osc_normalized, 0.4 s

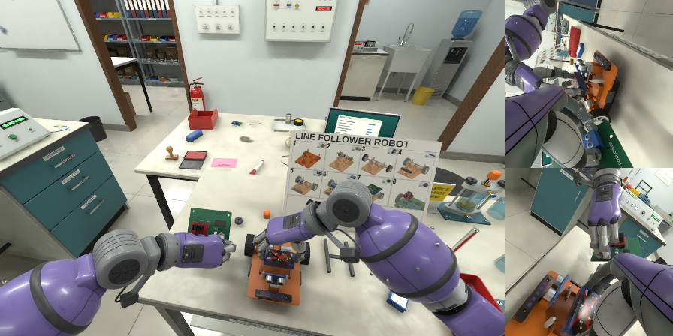R 391 -121 93, 2 0 -100, 34 94 1, 67, tips 15 6 124, 24 88 125, 7 89 125, -10 41 60. L 439 28 97, 67 -23 -71, 32 95 0, 21, tips 15 -30 124, 24 -66 125, 6 -65 125, -10 -43 56. Base. Camera 149 -14 560, 78 -13 -61, -16 -99 0

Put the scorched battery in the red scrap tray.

[-0.067, -0.450, 0.194, 0.005, -0.231, -0.306, -0.09, 0.004, 0.034, -0.003, -0.002, -0.008, 0.001, -0.001, -0.008, 0.000, 0.000, 0.006, -0.012, 0.000, 0.000, 0.000, 0.000, 0.000, 0.000, 0.88, 0.000, 0.000, 0.000, 0.000, 0.000, 0.000, 0.000, 0.000, 0.000, 0.000, 0.000, 0.000, 0.000, 0.000, 0.000]
